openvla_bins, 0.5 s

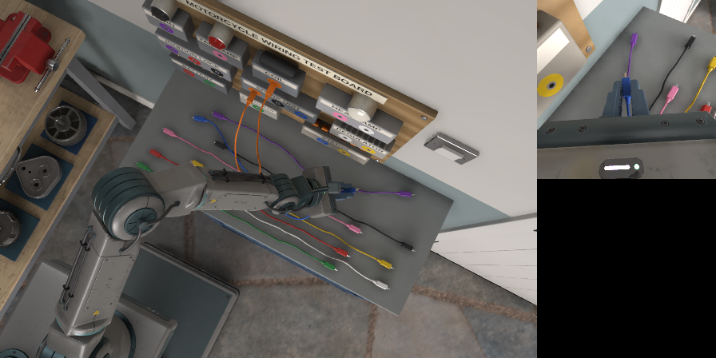R 189 29 1255, 75 -1 67, 16 97 -16, 11. Base. Camera 1335, 0 -16 -99

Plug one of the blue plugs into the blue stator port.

95 114 121 129 116 57 0 128 128 128
